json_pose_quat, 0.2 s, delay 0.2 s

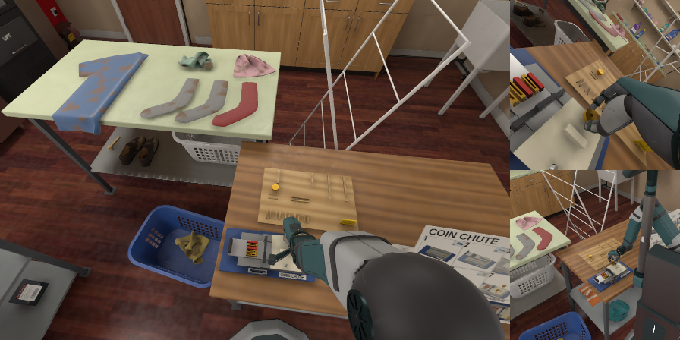R 79 487 69, 0 0 -100, 7 100 0, 11, tips 10 28 125, 19 64 125, 6 45 69. Base. Head 85 55. Camera -53 245 825, 5 57 -82, 100 -9 0
{"arm": {"position": [0.079, 0.487, 0.069], "rotation": [0.000, -0.035, -0.999, -0.001], "gripper": 0.011, "thumb": [0.010, 0.028, 0.125], "index": [0.019, 0.064, 0.125], "middle": [0.006, 0.045, 0.069]}, "base": [0.000, 0.000, 0.000], "head": [1.482, 0.958]}

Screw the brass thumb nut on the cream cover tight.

{"arm": {"position": [0.079, 0.486, 0.070], "gripper": 0.016, "thumb": [0.017, 0.025, 0.124], "index": [0.015, 0.069, 0.125]}, "head": [1.481, 0.959]}
